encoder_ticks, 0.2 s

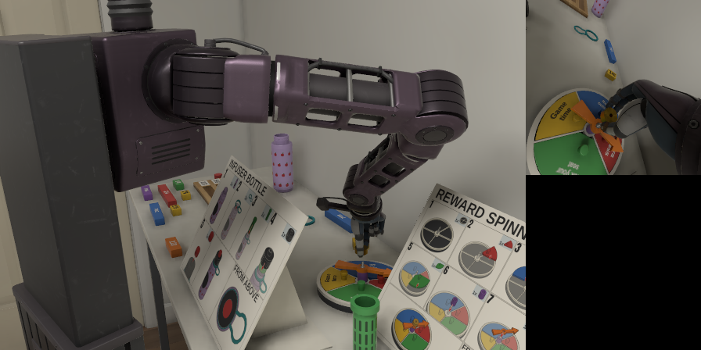R joints 82 41 -129 106 17 -32 83, 463 -104 96, 0 0 -100, 84 54 0, 21, tips 12 21 104, 21 54 105, 5 55 105, -9 35 49, -18 34 44. Torso joints 749. Base. Camera -327 -753 596, 60 74 -31, 76 -65 -5
2987,2512,578,3256,2246,1685,2988,21,12,21,104,21,54,105,5,55,105,-9,35,49,-18,34,44,749,0,0,2048

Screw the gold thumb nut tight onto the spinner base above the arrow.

2956,2531,599,3264,2228,1655,2996,7,13,28,103,20,49,104,5,52,104,-9,35,49,-18,34,44,748,0,0,2048
